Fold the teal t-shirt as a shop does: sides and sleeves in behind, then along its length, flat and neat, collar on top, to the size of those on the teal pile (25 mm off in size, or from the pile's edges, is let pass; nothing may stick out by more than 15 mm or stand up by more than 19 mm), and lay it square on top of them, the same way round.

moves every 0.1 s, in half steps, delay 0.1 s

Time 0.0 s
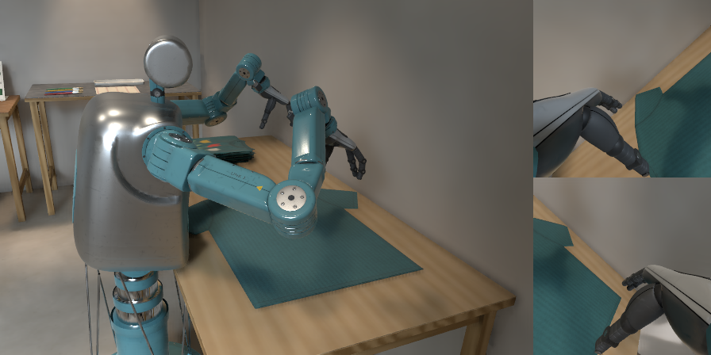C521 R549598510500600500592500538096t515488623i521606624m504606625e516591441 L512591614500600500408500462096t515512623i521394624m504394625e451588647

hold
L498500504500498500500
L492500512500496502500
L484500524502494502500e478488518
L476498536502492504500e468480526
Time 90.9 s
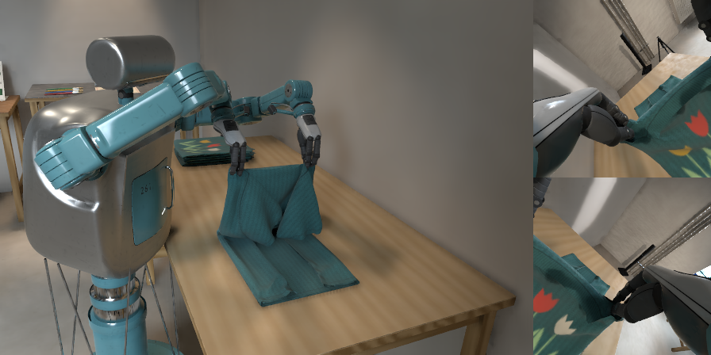C521 R483601522503600492538491408000t517539624i521553626m502547623e461541481 L533601543503600492462509592000t517464625i521449626m507450624e486582624

R498500504 L498500504 B501498500
hold
hold
hold
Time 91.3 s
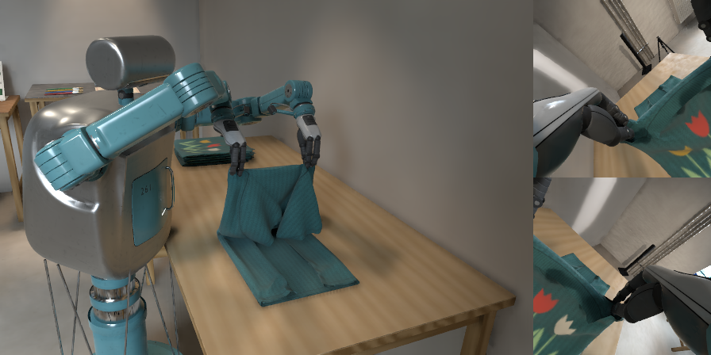C521 R482601522503600492538491408000t517539624i521553626m502547623e461541481 L533601543503600492462509592000t517464625i521449626m507450624e485582624

hold
hold
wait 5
R502494494 L502494494
R506488486502500500500 L506488486502500500500
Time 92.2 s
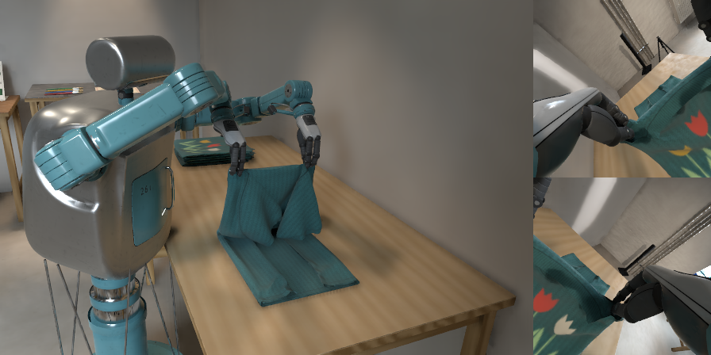C521 R482601522503600492538491408000t517539624i521553626m502547623e461541481 L533601543503600492462509592000t517464625i521449626m507450624e485582624

R510482474504500502500 L512482474504500502500
R514482464506500502500 L516480464506500502500
R518486456506500502500 L518484456506500502500
R523494452506502502500 L521494452506500502500
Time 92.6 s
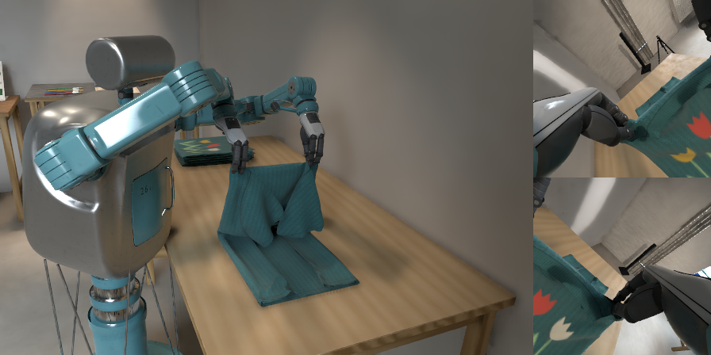C521 R484598519503600494538493408000t517539624i521553626m502547623e461539474 L535599540502600493462507592000t517464625i521449626m507450624e489580618

R523518450506502502500 L523518450506500502500
R521542452506500502500 L523542452506500502500
R521558454504500502500 L521558454
R518564456504500502500 L518566456504500500500
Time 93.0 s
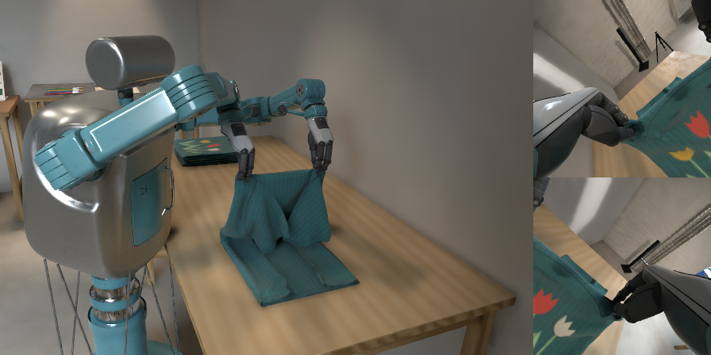C521 R489601508501600499538499407000t517539624i521553626m502547623e464541463 L539601529500600499462501593000t517464625i521449626m507450624e495580607

R518564458504500502500e510524462 L518564458506500502500
R518562458506500502500e502510466 L518562458506500502500
R518560458506500502500e500508468 L518560458506500502500
R516560458506500502500 L518564458506500502500
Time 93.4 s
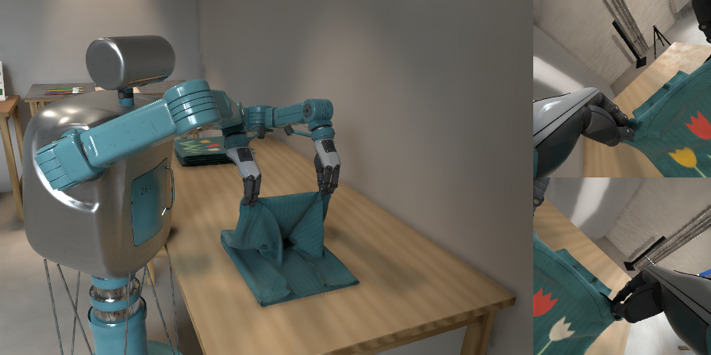C521 R492613500499600501538502407000t517539624i521553626m503547623e466545455 L543613521499600502462498593000t517464625i521449626m507450624e497584598

R518560458506500504500 L518562458506498502500
R518560458508500504500e510546456 L518560460506498500500
R516558460506500502500 L516556462506500500500
R514554462506500502500 L516554464506500502500
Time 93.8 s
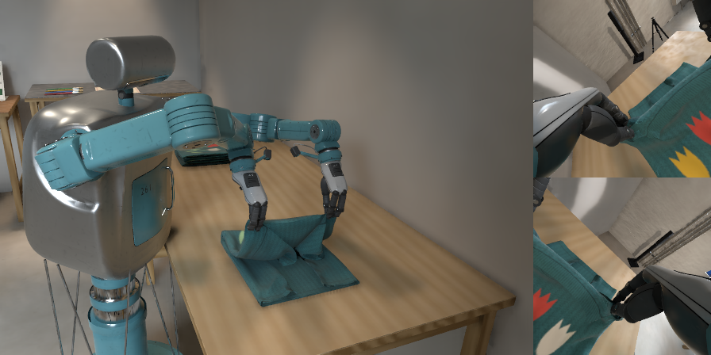C521 R496627490497600507538508408000t517539624i521553626m503547623e467552447 L547627511497600507462492592000t517464625i521449626m507450624e499589587

R514546466506500502500 L514546466506500502500
R512538472 L512540470
R510530476504500500500 L510532476504500500500
R508524482504500500500 L508524482
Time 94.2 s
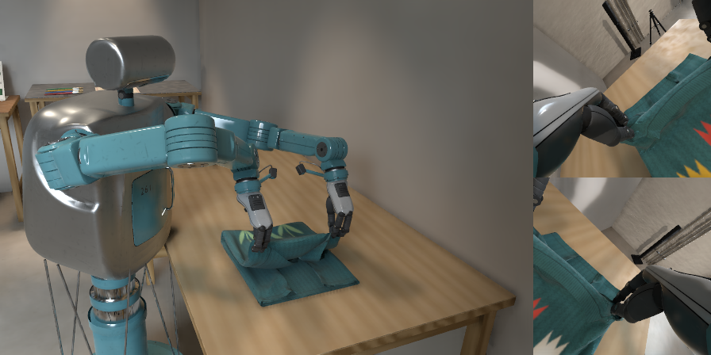C521 R499638483495599511537512408000t517539624i521553626m503547623e467558440 L550637504495599511462488592000t517464625i521449626m507450624e499591576

R504518486 L506516486502500500500
R504512490 L504512492
L502506496
hold
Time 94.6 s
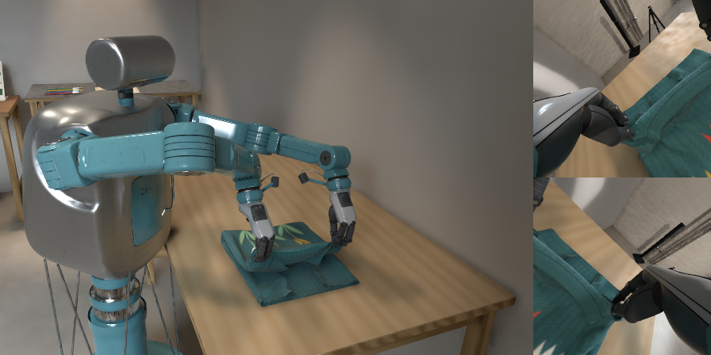C521 R501642480495599512538513408000t517539624i521553626m503547623e467561437 L551642501495599513462486592000t517464625i521449626m507450624e498592570

hold
hold
R498500502 L500500502
R498500504 L500500504 B501499500
R498500508 L498500508 B502497500
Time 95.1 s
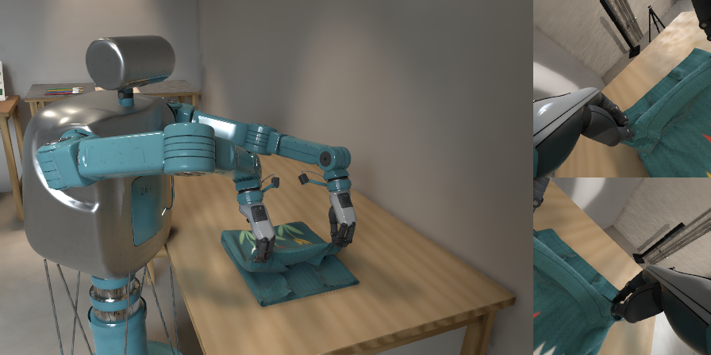C521 R501642480495599512537513408000t517539624i521553626m503547623e467561437 L551642501495599512462487592000t517464625i521449626m507450624e498592570

R496500510 L496500510 B503495500
R494500514 L494500514e504496520 B504493500
R492500518 L492500518 B506492500
R492500522 L492498522 B507491500
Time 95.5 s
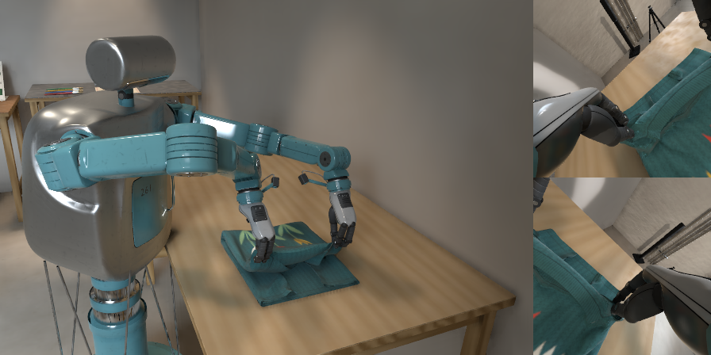C521 R501642480495599512537513408000t517539624i521553626m503547623e468561437 L551642501495599513462486592000t517464625i521449626m507450624e499592571

R492502524 L492502524 B507490500
R490500526 L492500526 B507489500
R488500528 L488500528 B508488500
R488500528 L488500530 B508488500
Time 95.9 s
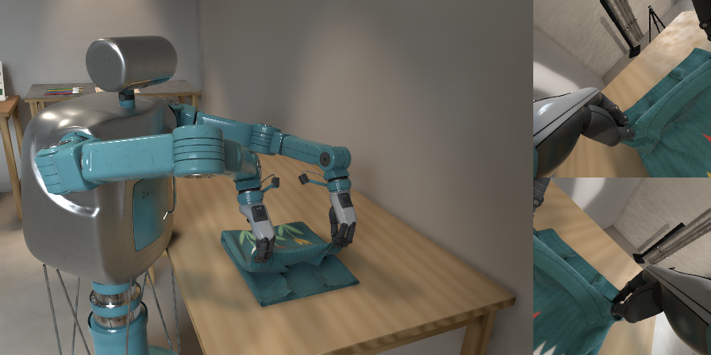C521 R501642480495599512537513408000t517539624i521553626m503547623e472561436 L551642501495599512462487592000t517464625i521449626m507450624e501593573

R490500530 L490502530 B509487500
R488500532 L488500530 B509487500
R488500530 L488500530 B509487500
R488500530 L488500530 B509487500
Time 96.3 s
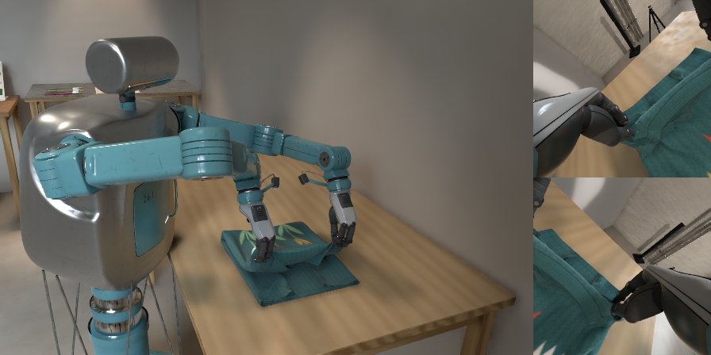C521 R501642480495599512537513408000t517539624i521553626m503547623e475562434 L552642501495599512462487592000t517464625i521449626m507450624e503594574

R488500530 L490500530 B509487500
R490500528 L490500528 B508488500
R490500526502500500500 L490498526 B507489500
R490500524 L490498524 B507490500
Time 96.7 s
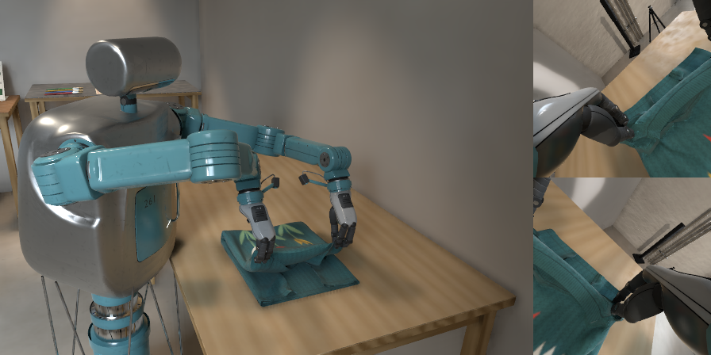C521 R501642480495599512537513408000t517539624i521553626m503547623e479563433 L552642501495599512462487592000t517464625i521449626m507450624e504595575

R490500520 L492500520 B506491500
R494500518 L494502516 B505493500
R494500514 L494500516 B504494500
R496500512 L496500512 B503495500
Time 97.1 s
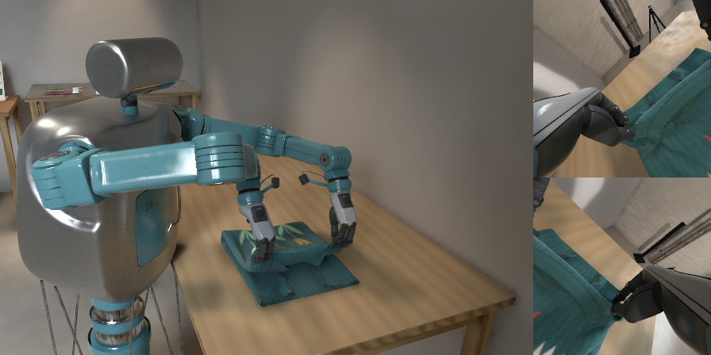C521 R501642480495599513537514408000t517539624i521553626m503547623e481563432 L552642501495599512462487592000t517464625i521449626m507450624e505595575

R498500506 L498500508 B502497500
R498500504
hold
hold
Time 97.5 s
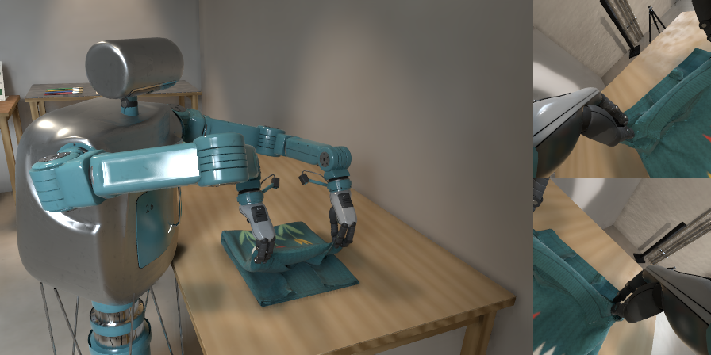C521 R501642480495599513537514408000t517539624i521553626m503547623e482563432 L552642501495599512462487592000t517464625i521449626m507450624e505595575

hold
hold
R502504496 L502504498
R504508492502500500500e502518486 L504508492502500500500
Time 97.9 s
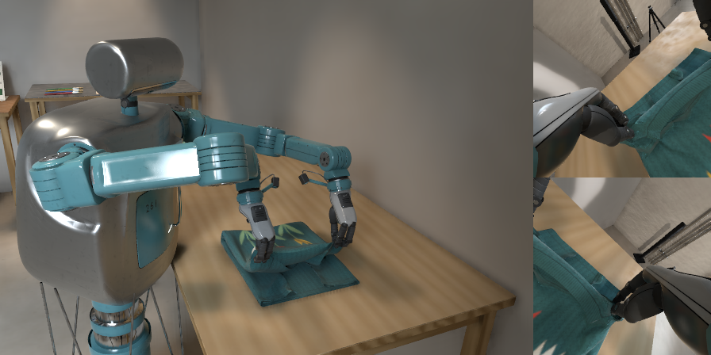C521 R501642480495599513538514408000t517539624i521553626m503547623e482563432 L552642501495599512462487592000t517464625i521449626m507450624e505595575

R506514486502500502500e504534476 L506516486504500502500
R506520482504500502500 L506520482504500502500
R508526480504500502500 L508524480504500502500
R508528480504500502500 L508526482506500502500
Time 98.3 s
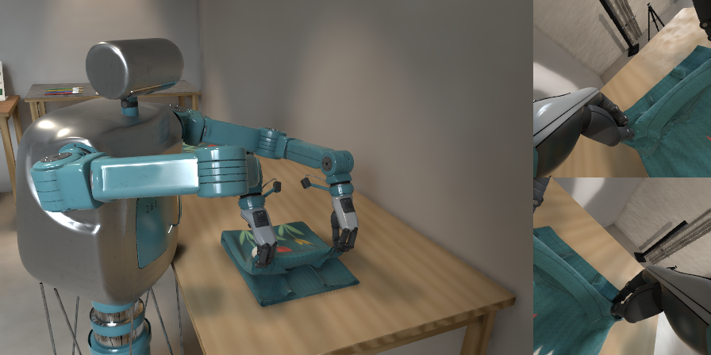C521 R502645478494599515537516409000t517539624i521553626m503547623e482568428 L552645499494599514462484591000t517464625i521449626m507450624e506596572

R508528480506500502500 L506530480506500502500
R506528482506500502500 L506530482506500502500
R506526486506500502500 L506526486506500502500
R504522488506500502500 L506522490506500502500
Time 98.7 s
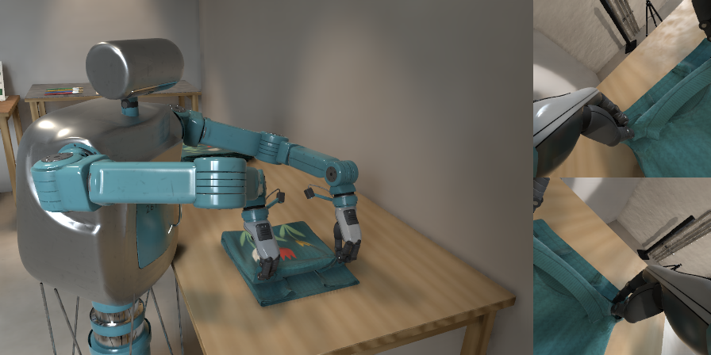C521 R503650474493598519537520409000t517539624i521553626m503547623e482572423 L554651495492598518463480591000t517464625i521449626m507450624e507598565

R502516490506500502500 L504516492506500500500
R502512494 L502510494504500500500
L502504496
L502502500
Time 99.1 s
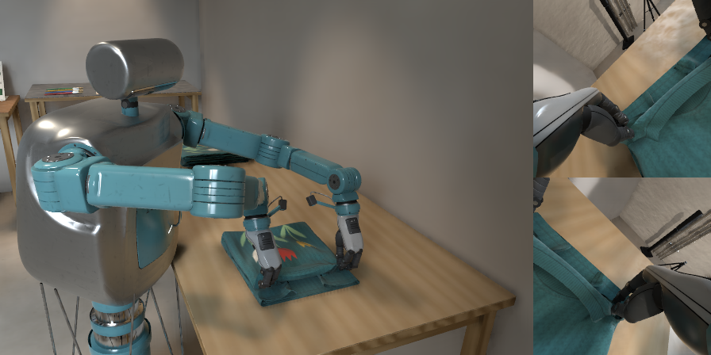C521 R504654472491597522537524410000t517539624i521553626m503547623e482574420 L555654493491597522463476590000t517464625i521449626m507450624e507598560

hold
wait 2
R500500496 L502500498
R502502494 L502502494
R504502492 L502502492
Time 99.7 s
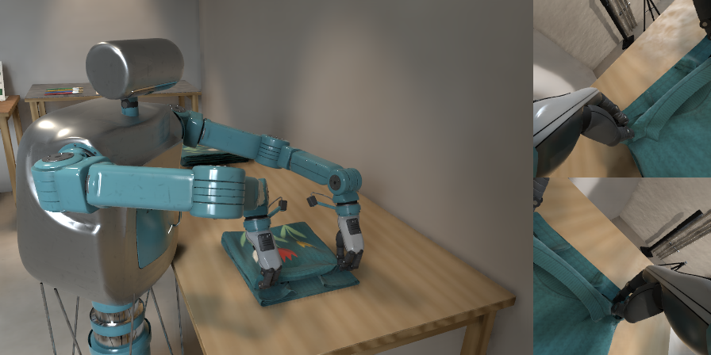C521 R504654472491597522537524410000t517539624i521553626m503547623e482574420 L555654493491597522463476590000t517464625i521449626m507450624e507598560

R502502494 L502502492
hold
hold
hold
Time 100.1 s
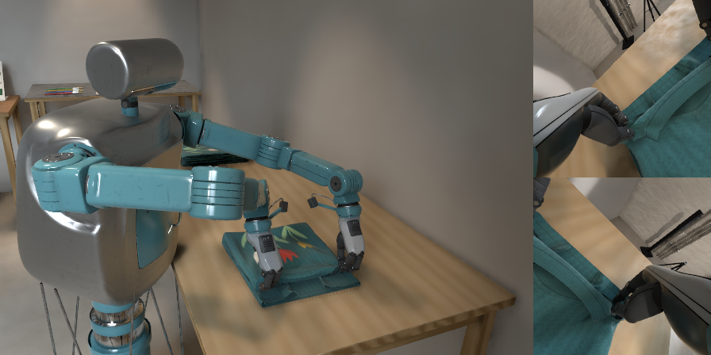C521 R504655471491597522537524410000t517539624i521553626m503547623e481574419 L555655492491597522463476590000t517464625i521449626m507450624e507599558

R502500498t503533484i498478489m502495497 L502500500t503466483i497522489m498508495
Rt500512494i499495496m501507500 L502500498t500485493i499504497m498496499
R502500496t498487500i500515500m500522502 L502498496t499509499i500483500m498479501
R502500494t498478501i500521500m501527502 L502498494t498519500i499476500m499475501
R502498492t498475500i500523499m502525501 L502498492t499523500i500476499m500477500
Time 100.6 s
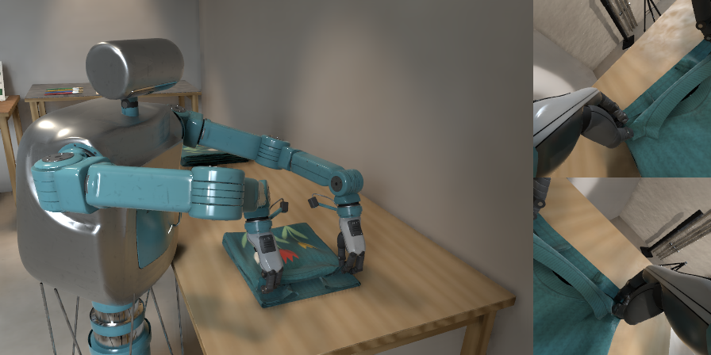C521 R505655470491597522537524410009t516536624i521560625m503560624e481574419 L556654491491597522463476590010t516465623i521442626m504439625e507598558

R502498492t499485500i500514499m501512500 L502500492t499516500i500485499m500489500
R504498492t500495499i500505499 L504500492t500505500i500495500m500497500
R504498492m500499500 L504498492i500500501
R504498492t500501501i500499501 L504498492i500502500
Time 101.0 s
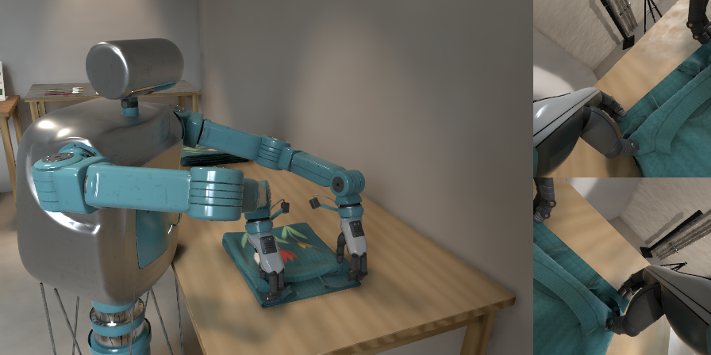C521 R505654469491597522537524410046t515516624i521577625m504577625e481574418 L556654490491597522463476590046t515484624i521422625m504423625e507598556

R502498494 L502498494
R502500494t500501500 L502498492
R502500494i500499500 L502498492
R502498494 L502500494
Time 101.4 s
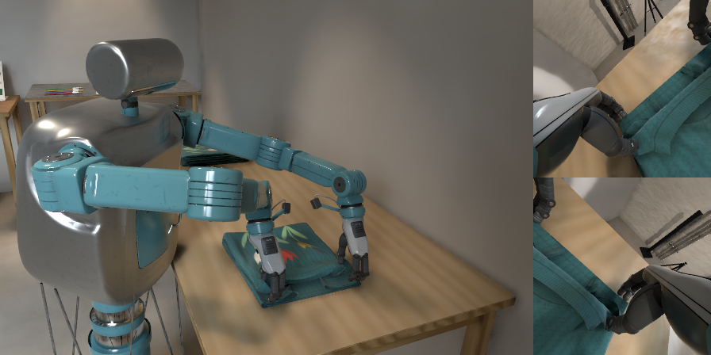C521 R506654467491597522537524410044t515517625i521577626m504576625e481573416 L557654488491597522463476590044t515483624i521424625m504423625e507598554

R502498494 L502500496
hold
R502500498 L502498498
hold
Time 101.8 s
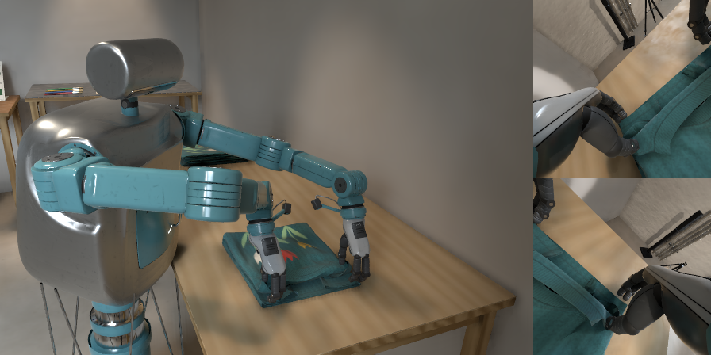C521 R506654466491597522537524410044t515518624i521576626m504576625e480573415 L557654487491597522463476590044t515483624i521424625m504423625e507598552

hold
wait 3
R500496500t500498501i500502500m500502501 L500496500t500502500i500497500m500498500
R498492502498500500500t500494501i500506500m500506501 L498492502496500500500t500505500i500494500m500495500
R498486504494500498500t500494500 L498486504494500498500
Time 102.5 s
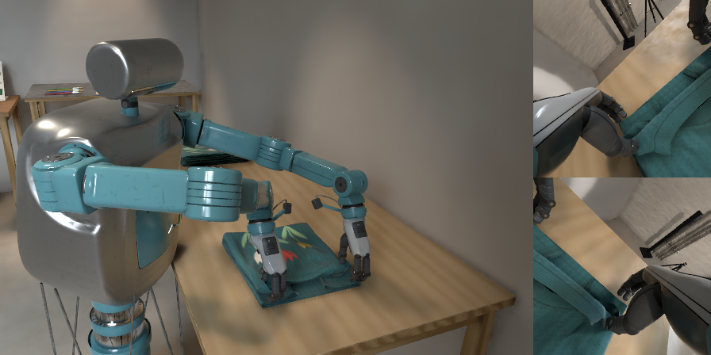C521 R507653466491597522537524410046t515517625i521577626m504577625e480573415 L557653487491597522463476590046t515483624i521423625m504422625e508597552

R496484508490500496500 L498484508490500496500t500504500
R496482512486500494500 L494484512486500494500
R498484518480500492500 L490486516482500492500
R500488524476500492500 L482488518478500492500e485512568
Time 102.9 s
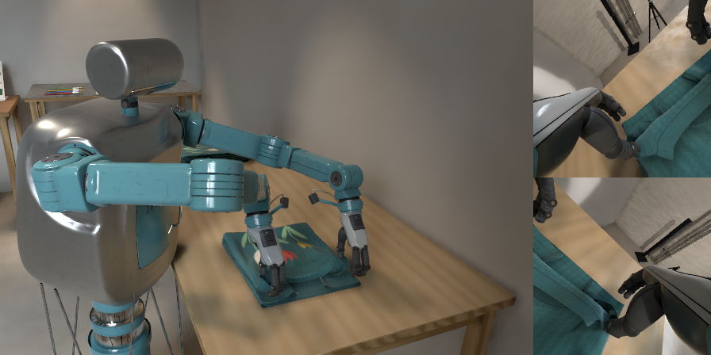C521 R506650468495599514537515408055t515512624i521582626m504582626e481571419 L556650489495599514462485591054t515488624i521419625m504418625e507598559

R500490530476500490500e509508566 L478490518476500490500e481514572
R500494530474500490500e507526562 L476494520474500490500
R500498528474500490500e505536558 L478500520474500492500
R500504526476500490500e501538554 L484504518476500492500
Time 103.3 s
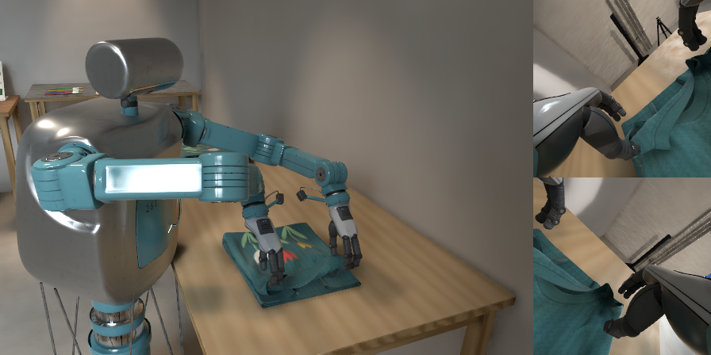C521 R506648473501600496538495408056t515511624i521582626m504582626e483572432 L552648492502600496462504592055t515488624i521418625m504418625e503601573

R498510522480500490500e499542546 L486508516478500492500
R496514516482500492500e498538538 L490512514482500492500
R498514512486500494500e496530532 L492514512486500494500
R498510510490500496500e496520524 L496512508490500496500
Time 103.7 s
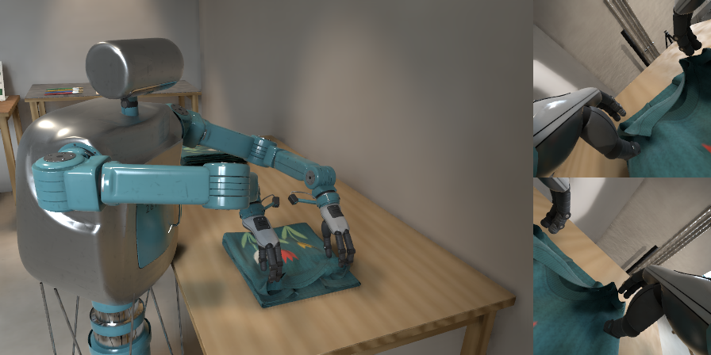C521 R506650476507598483537481409056t515511624i521582626m504582626e483580442 L550649494507598483462518591055t515488624i521418625m504418625e498606583

R498506506494500498500 L496508506494500498500
R500504502 L498506504496500500500
hold
hold
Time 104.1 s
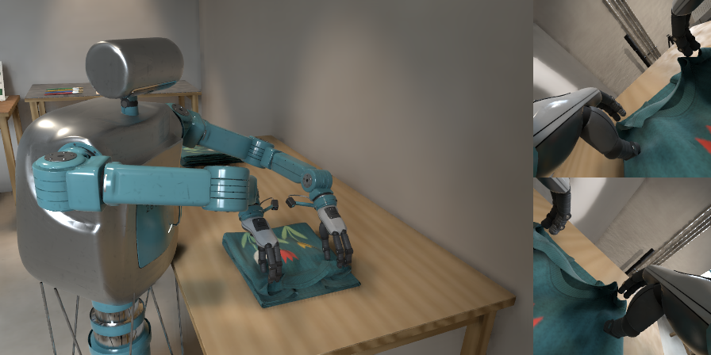C521 R506651477509597478537476410056t515511624i521582626m504582626e482583446 L549651495509597478463524590055t515488624i521418625m504418625e496608586

R500500498 L500500498
R502500496 L502500494
R502500492 L504500492
R504500490 L504500490
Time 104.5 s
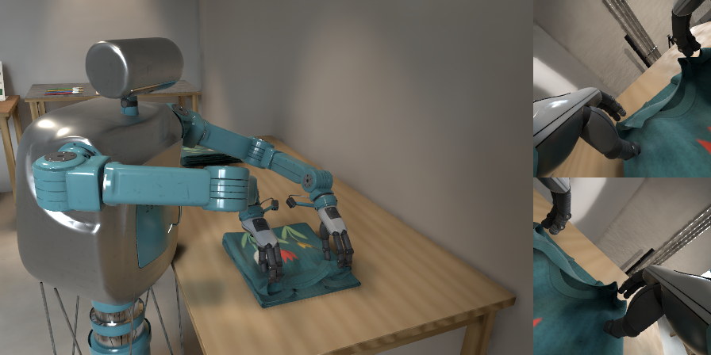C521 R506651477509597478537476410056t515511624i521582626m504582626e483583446 L549651495509597478463524590055t515488624i521418625m504418625e496608586

R506500486 L506500486
R506500482e502504482 L506500482
R508500480e502508478 L508500480
R508500478e502506480 L508500478
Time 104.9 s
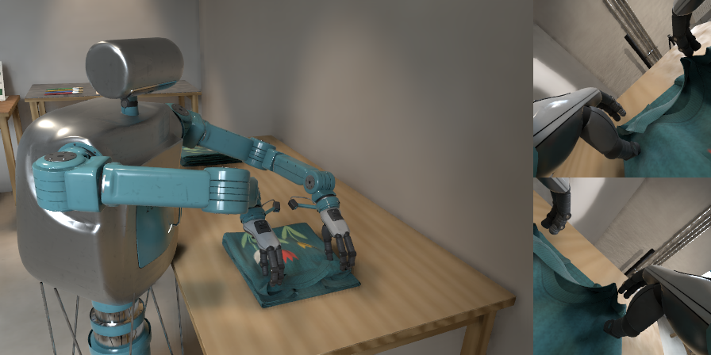C521 R507651474509597478537476410056t515511624i521582626m504582626e483583443 L551651492509597478463524590055t515488624i521418625m504418625e497608583

R510500478e500502480 L510498478
R508500478e500502480 L508500478
R508500478e500504480 L508500478
R508502478e500504478 L510502478
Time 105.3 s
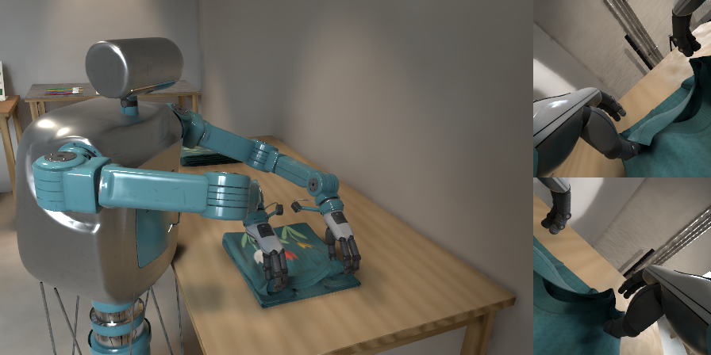C521 R509651469509597478537476410056t515511624i521582626m504582626e483583438 L552651487509597478463524590055t515488624i521418625m504418625e499608579

R510502478e500504480 L512500478
R510502478e500506482 L510502478
R508502478e498506478 L510502478
R508502478e498508478 L510502478
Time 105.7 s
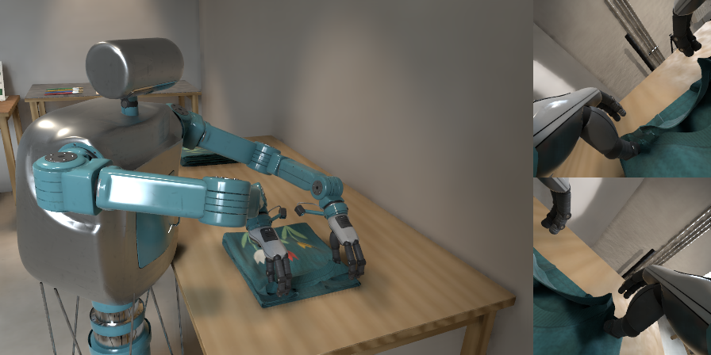C521 R511651465509597478537476410056t515511624i521582626m504582626e483584434 L555652482509597478463524590055t515488624i521418625m504418625e500609574

R508504478e498508480 L510502478
R510504478e498506480 L510506480
R510504480e498498486 L508504480
R506504482e500490490 L508504484
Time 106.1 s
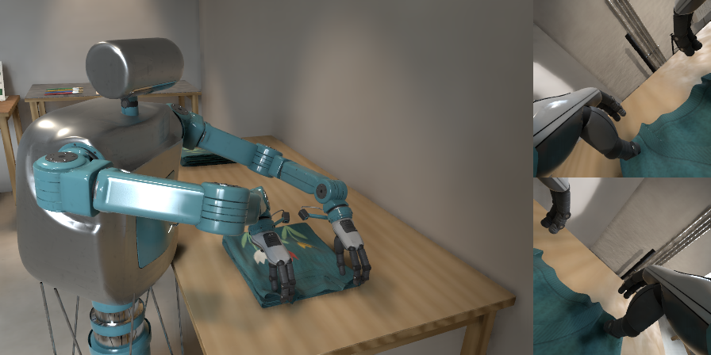C521 R513652460509597478536476410056t515511624i521582626m504582626e483586429 L557652478509597478463524590055t515488624i521418625m504418625e502609568

R506504484e502486498 L508504486
R506506486e502486498 L506506488
R504504490e500486500 L504504488
R502502492e500488500 L504504492
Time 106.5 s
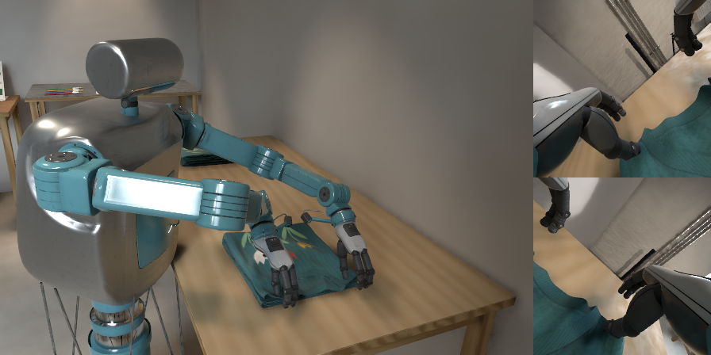C521 R514653457509597478537476410056t515511624i521582626m504582626e483583428 L558653475509597478463524590055t515488624i521418625m504418625e502609564

R502502494 L502502496
L502502496
R502500498
hold
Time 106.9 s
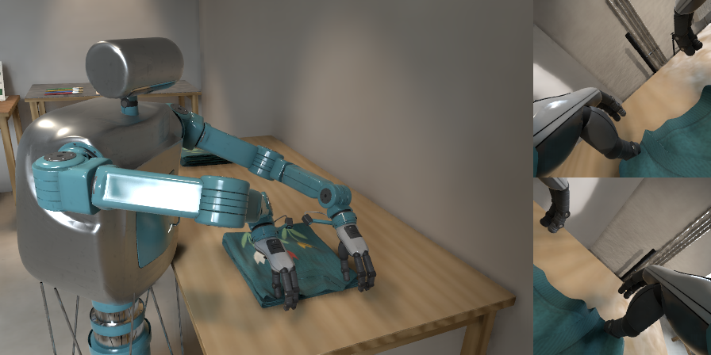C521 R515654456509597478537476410056t515511624i521582626m504582626e483582428 L559654474509597478463524590055t515488624i521418625m504418625e502609563

hold
hold
R500496500t500503500i500498500m500498500 L500496502502500500500t500498500i500502500m500502500
R498490502504498502500t500504500e502480500 L500490502504500502500t500496500m500501500
R496484504508498502500t501510499i500495499m500497499e500468494 L500484504508500502500t500491500i500505500m500503500
